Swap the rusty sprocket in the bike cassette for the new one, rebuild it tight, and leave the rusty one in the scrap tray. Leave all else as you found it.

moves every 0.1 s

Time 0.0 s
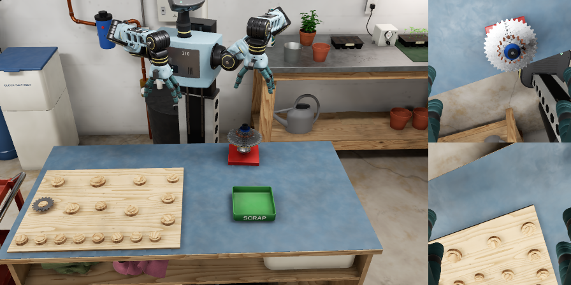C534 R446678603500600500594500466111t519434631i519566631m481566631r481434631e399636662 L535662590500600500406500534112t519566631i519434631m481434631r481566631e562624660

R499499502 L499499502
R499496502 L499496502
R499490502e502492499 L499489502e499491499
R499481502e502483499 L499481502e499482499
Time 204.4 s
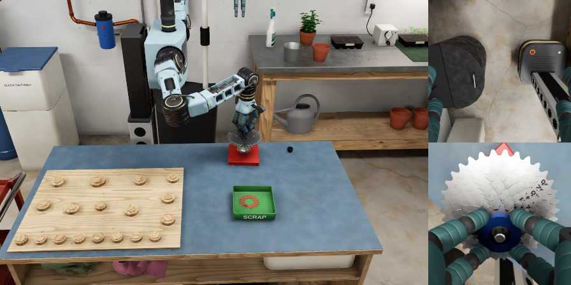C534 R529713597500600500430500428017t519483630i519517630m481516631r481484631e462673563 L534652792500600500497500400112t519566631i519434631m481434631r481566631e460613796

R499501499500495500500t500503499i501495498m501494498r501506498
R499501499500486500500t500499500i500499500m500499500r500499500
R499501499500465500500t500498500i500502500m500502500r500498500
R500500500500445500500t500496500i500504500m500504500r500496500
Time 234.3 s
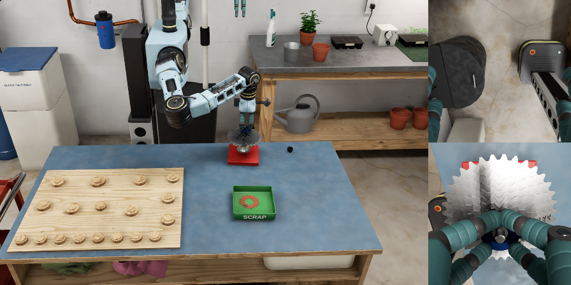C534 R530711596500600500490500401000t519495627i519507629m481516630r481484630e463674563 L535652791500600500497500400112t519566631i519434631m481434631r481566631e459613797

R495503500500507499500
R496503500500518499500t500499501i500493496m500484495r500515495
R496503501500523499500t500492503i500503500m500494499r500505499
R496503501500518500500t500491504i500506501m500496500r500503500
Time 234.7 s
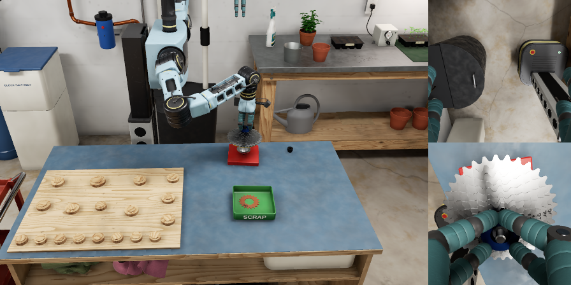C534 R530711596500600500474500404000t519490629i519506628m481517630r481484630e463674563 L535652791500600500497500400112t519566631i519434631m481434631r481566631e459613797

Rt500499500i500499498m500488496r500510496
Rt500508496i500490494m500479491r500519492
R495503501t500512494i500486492m500475489r500522490
R495503501t500508496
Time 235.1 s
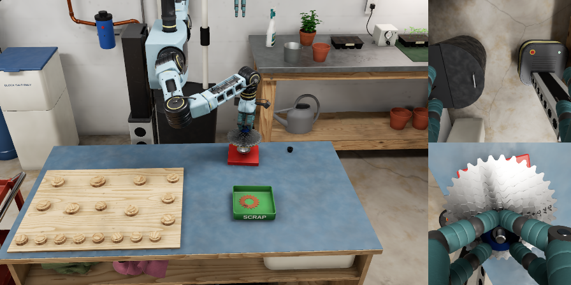C534 R530711596500600500469500405000t519494627i519505628m481517630r481484630e463675563 L535652791500600500497500400112t519566631i519434631m481434631r481566631e459613796

Rt500506498
R495503501500501499500
R495503501500505499500t500501500i500493496m500482493r500516494
R495503501500513500500t500494502i500503501m500492498r500506499
R495503501500521500500t500492503i500507502m500495499r500503500
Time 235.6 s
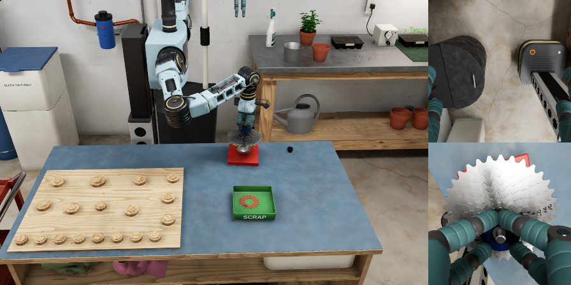C534 R530711596500600500465500406000t519491628i519505628m481518630r481485630e462674563 L535652791500600500497500400112t519566631i519434631m481434631r481566631e459613797

R495503501500526500500i500507502
R495503501500528500500t500502499i500501499m500488496r500508497
R494503501500528500500t500510496i500493496m500479492r500516494
R496503501499525499500t500513494i500488493m500476490r500520490
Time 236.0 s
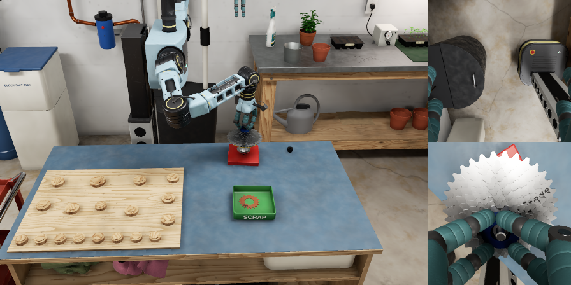C534 R529711597500600501438500422000t519489629i519504626m481514629r481488629e462674563 L534652791500600500497500400112t519566631i519434631m481434631r481566631e459613797

R499503500499516500500r500519491
R500503499500508500500i500492496
Rr500515492
hold
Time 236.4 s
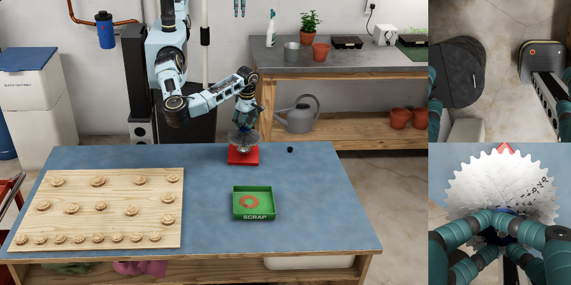C534 R529712597500600500427500431000t519489629i519500625m481514630r481491628e462675563 L534652792500600500497500400112t519566631i519434631m481434631r481566631e460613796

hold
R499502497500494500500
R499502497500486500500t499507497i500498498m500485493r500509495
R499503497500466500500t499497500i500511503m500497498r500497500
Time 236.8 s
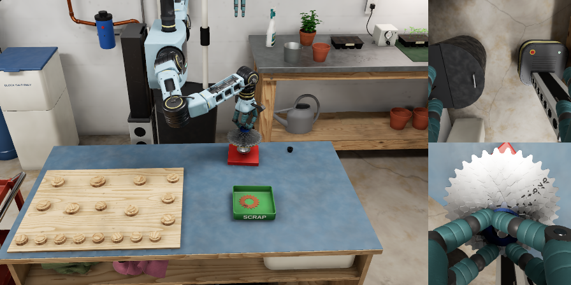C534 R529712597500600500431500427000t520489629i519500625m481513629r481491628e462674563 L534652792500600500497500400112t519566631i519434631m481434631r481566631e460613796

R500502497499447500500t499489502i500521505m500509501r500487502
R501502497499433500500t499487503i500522506m500513503r500483504
R501502498500427500500t499487503i500522506m500514503
R500503498500425500500t499495501i500522505r500493501
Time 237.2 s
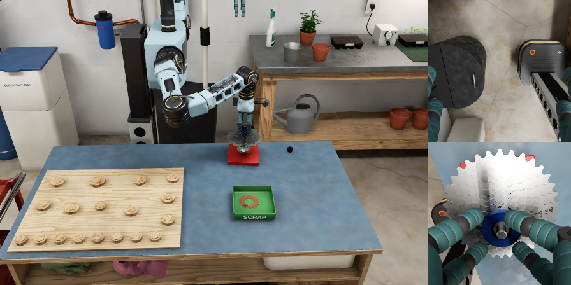C534 R529711597500600500492500400021t519476631i519513628m481522631r481478631e462674563 L534652792500600500497500400112t519566631i519434631m481434631r481566631e460613796

R500504498500425500500i500521504m500502500
R500503499500425500500t500501500i500511503r500499500
R499500500500426500500i500498500
R498499501500426500500i500494499
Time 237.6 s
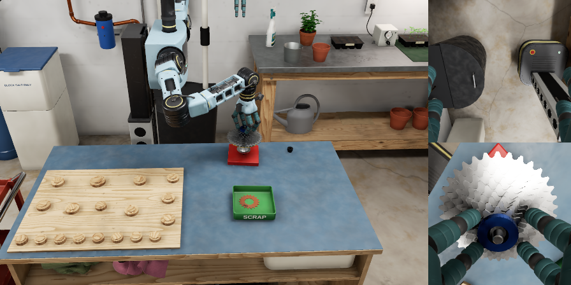C534 R529713596500600500572500431038t519475632i519530632m481525631r481476631e462673563 L535652791500600500497500400112t519566631i519434631m481434631r481566631e460613796

R498499501500426500500i500494499m500499500
R499499500500427500500
R499500499500427500500t500500499
R499500499500427500500
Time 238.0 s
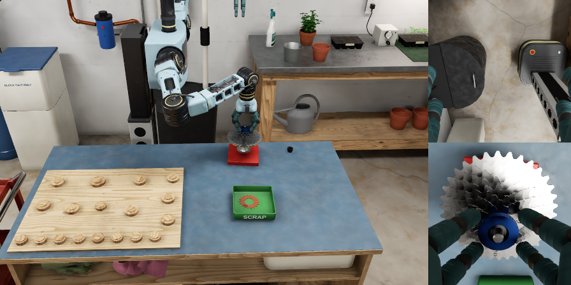C534 R529712597500600500599500510033t519476631i519525631m481524631r481476631e462672563 L534652791500600500497500400112t519566631i519434631m481434631r481566631e460613796

R499500500500426500500
R499499500499426500500
R499499500499431500500
R499500500500451500500
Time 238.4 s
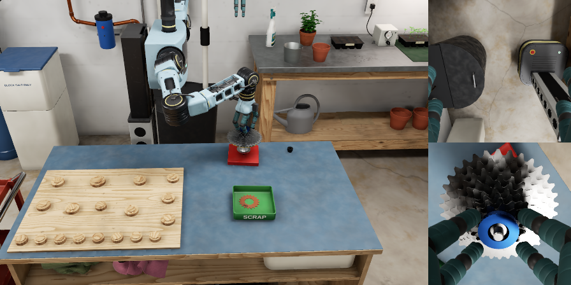C534 R529712596500600500557500582032t519476631i519524631m481524631r481476631e462672563 L534652791500600500497500400112t519566631i519434631m481434631r481566631e460613796

R499500500500474500500
hold
hold
hold
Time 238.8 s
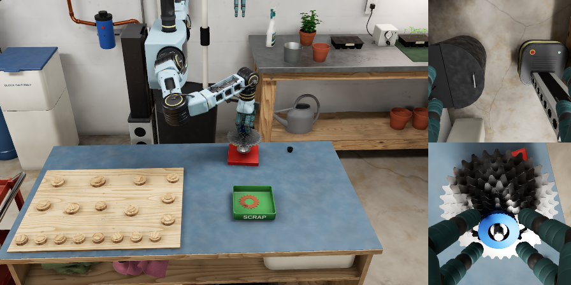C534 R529712596500600500537500593032t519476631i519524631m481524631r481476631e462672563 L534652791500600500497500400112t519566631i519434631m481434631r481566631e460613796

hold
R498499500500502500500t500504500i500495500m500495500r500505500
R497499500500505500500
R497500500500507500500t500504500i500495500m500495500r500505500
R498500500500509500500t500504500i500495500m500495500r500505500
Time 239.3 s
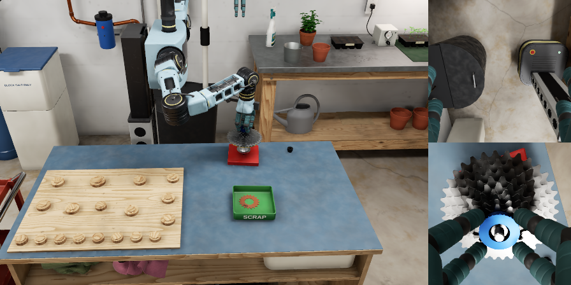C534 R529712596500600500541500591024t519479631i519520631m481520631r481480631e461671562 L534652791500600500497500400112t519566631i519434631m481434631r481566631e460613796

R499500500500514500500t500504500i500495500m500495500r500505500
R499500500500520500500t500504501i500499500m500500499r500499500
R498500500500525500500t500502499i500495498m500494498r500505498
R499500500500527500500t500508497i500486495m500484494r500515495
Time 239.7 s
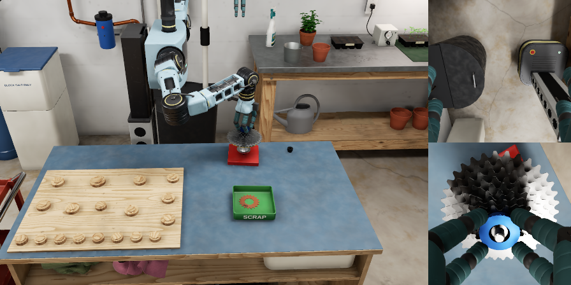C534 R528712597500600500559500581019t519482631i519517631m481520631r481481631e461671562 L534652791500600500497500400112t519566631i519434631m481434631r481566631e460613796

R499500500500527500500t500512494i500480491m500476490r500522490
R499500500500526500500t500509496i500484493m500481492r500518492
R498501500500518500500t500505498i500489495m500488495r500513495
R498502500500510500500t500506498i500488495m500487495r500514495
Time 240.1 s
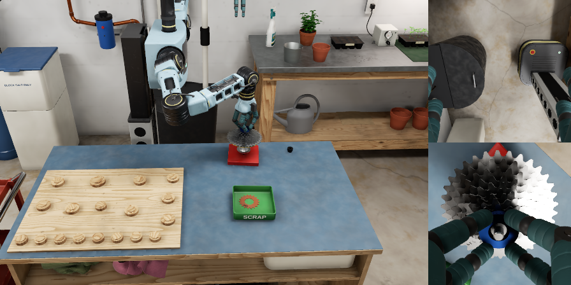C534 R529712597500600500579500561009t519486629i519512629m481513629r481486629e462672563 L534652791500600500497500400112t519566631i519434631m481434631r481566631e460613796

Rt500507498i500486494m500486494r500515494
Rt500508498i500485494m500484494r500517494
Rt500509497i500484493m500483493r500518492
Rt500510496i500483492m500482492r500519491
R498503500501508500500i500481491m500481491r500520491
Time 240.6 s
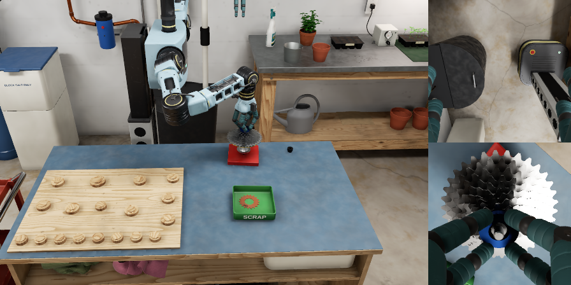C534 R529712597500600499580500560009t519487629i519512629m481513630r481486630e462672562 L534652791500600500497500400112t519566631i519434631m481434631r481566631e460613796

R498503500501517500500t499511495m500480490r500521490
R498503500501520500500
hold
R498503500500511501500
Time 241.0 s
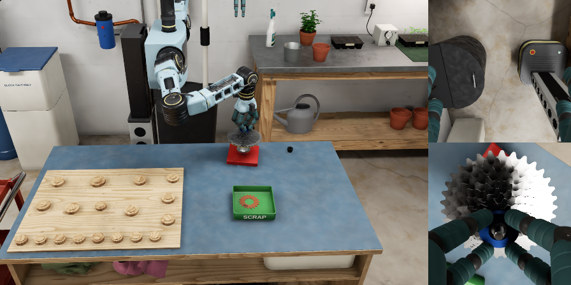C534 R529712597501600500587499550009t519487629i519512630m481513630r481486630e461671562 L534652791500600500497500400112t519566631i519434631m481434631r481566631e460613796

hold
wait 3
Rt500506498i500488494m500487494r500514494
Rt500497501i500501500m500501500r500500499
Rt500490502i500511501m500511501r500490501
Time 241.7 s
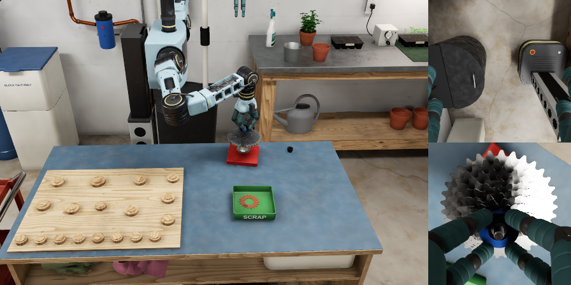C534 R529712597500600500588500548011t519486629i519513629m481513629r481486630e461671562 L534652791500600500497500400112t519566631i519434631m481434631r481566631e460613796

Rt499488502i500513502m500513502r500488501
R499502500t499489502i500514502m500514502r500487502
Rt500496500i500508501r500490501
Ri500502500m500502500r500498500
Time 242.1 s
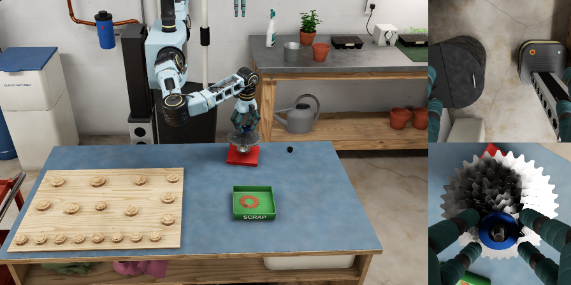C534 R529712597500600500589500545035t518474631i519526631m481527631r481473631e462672563 L534652791500600500497500400112t519566631i519434631m481434631r481566631e460613796

R499498500t500501500i500499500m500499500r500501500
R499491500t500501500m500498500
R502484500500499500500r500502500
R516481502500493500500e524513508
